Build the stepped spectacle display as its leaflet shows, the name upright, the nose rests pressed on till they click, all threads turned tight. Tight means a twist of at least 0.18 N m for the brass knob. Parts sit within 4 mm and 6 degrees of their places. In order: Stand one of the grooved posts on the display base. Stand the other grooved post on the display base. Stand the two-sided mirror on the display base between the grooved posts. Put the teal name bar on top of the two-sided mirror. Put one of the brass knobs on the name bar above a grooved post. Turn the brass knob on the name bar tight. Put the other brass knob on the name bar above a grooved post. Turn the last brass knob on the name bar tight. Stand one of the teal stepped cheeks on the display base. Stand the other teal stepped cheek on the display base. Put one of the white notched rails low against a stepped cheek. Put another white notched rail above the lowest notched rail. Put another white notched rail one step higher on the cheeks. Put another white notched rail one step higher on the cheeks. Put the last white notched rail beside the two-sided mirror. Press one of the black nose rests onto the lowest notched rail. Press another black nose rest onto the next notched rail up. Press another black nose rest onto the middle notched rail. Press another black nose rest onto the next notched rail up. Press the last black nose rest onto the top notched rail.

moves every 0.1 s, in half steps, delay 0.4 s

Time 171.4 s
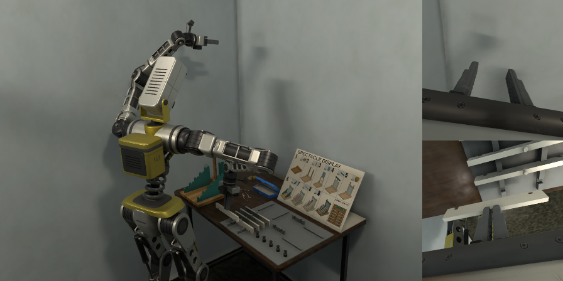C520 R503736659485598490556500417005e549659611 L502545759582517555556500417048e404584734

R439492588e468528606
R441492586
R441494586
R439494588
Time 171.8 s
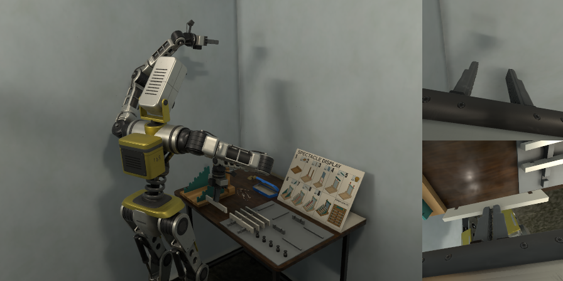C520 R489734678486598490556499417005e545670635 L502545759582517555556500417048e404584734

R439492588
R441492586
R443494584
R454510567
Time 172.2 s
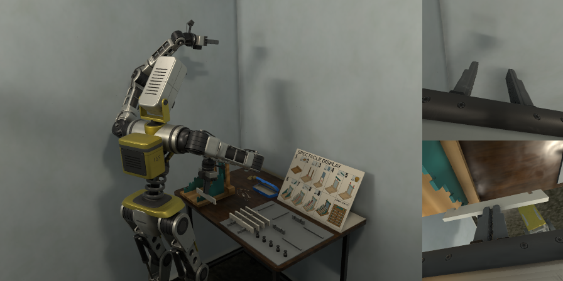C520 R476733698485598489556499417005e535674657 L502545759582517555556500417048e404584734

R471526546e462502532
R487522521
R496508506
R500502500502500500500
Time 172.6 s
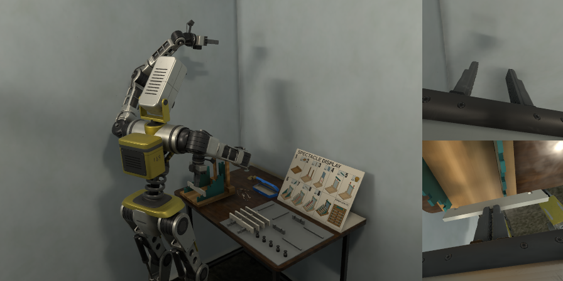C520 R463732716485598489556499417005e521676673 L502545759582517555556500417048e404584734

hold
hold
R500504500
R500508500
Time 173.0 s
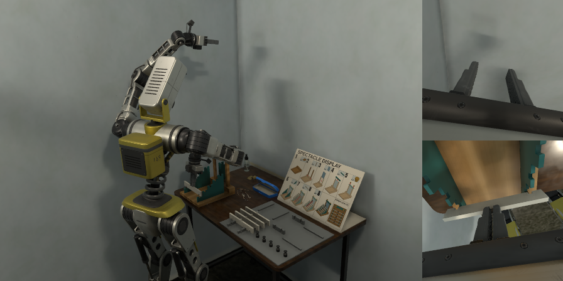C520 R461735721485598490556500417005e519676675 L503545759582517555556500417048e404584734

R500510500
R500510500
R500510500
R500508500
